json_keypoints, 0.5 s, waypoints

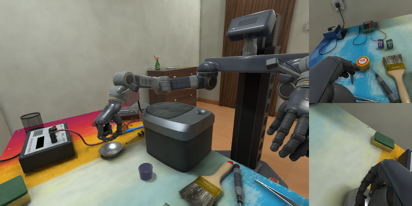R 750 -164 62, -3 21 -98, 100 7 -1, 0, tips 18 39 106, 19 55 108, 6 44 67, -10 41 60, -22 40 54. L 491 233 126, 24 -31 -92, -94 -32 -13, 96, tips 15 12 123, 21 -106 124, 4 -106 125, -13 -107 122, -28 -104 102. Camera 914 298 332, -59 -75 -29, -77 63 -6
{"right": {"points": [753.3, -189.1, 178.8, 740.2, -164.3, 61.7, 760.2, -162.9, 61.5], "thumb": [17.9, 39.4, 105.7], "index": [18.7, 55.2, 107.7], "middle": [6.4, 43.6, 67.2], "ring": [-10.3, 41.3, 59.9], "little": [-21.7, 40.2, 54.2]}, "left": {"points": [463.1, 270.3, 236.3, 437.0, 214.4, 118.2, 545.8, 251.7, 133.4], "thumb": [15.0, 12.0, 123.1], "index": [21.1, -105.6, 124.2], "middle": [4.0, -106.2, 125.3], "ring": [-12.6, -106.9, 121.5], "little": [-28.2, -104.4, 102.2]}}

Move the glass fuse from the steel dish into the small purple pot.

{"right": {"points": [754.4, -146.5, 150.8, 725.7, -64.6, 67.4, 745.0, -59.6, 68.1], "thumb": [18.1, 41.1, 104.7], "index": [19.2, 54.0, 107.2], "middle": [6.4, 43.6, 67.4], "ring": [-10.4, 41.1, 59.3], "little": [-21.3, 40.2, 54.3]}, "left": {"points": [463.1, 270.3, 236.2, 437.2, 214.4, 118.0, 545.9, 251.7, 133.4]}}
